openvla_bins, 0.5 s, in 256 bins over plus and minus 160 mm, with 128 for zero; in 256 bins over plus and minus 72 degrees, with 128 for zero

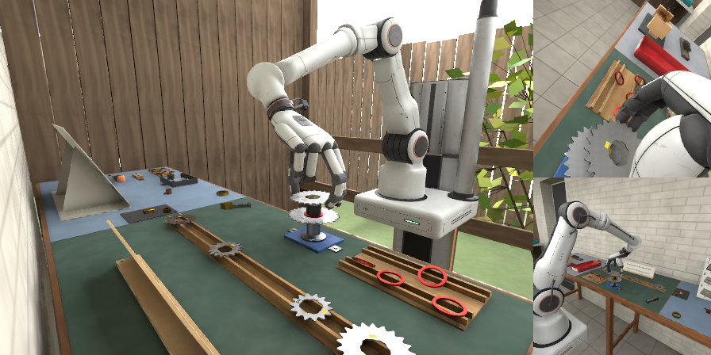R 107 38 673, 3 98 21, 62 14 -77, 94, tips 21 8 177, 34 123 178, 9 124 178, -15 60 80, -31 59 72. Base. Camera 302, -2 -97 -22

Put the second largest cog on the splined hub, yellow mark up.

130 133 132 127 129 129 149 128 128 128 128 128 128 128 128 128 128 128 128 128 128 128 128 128 128
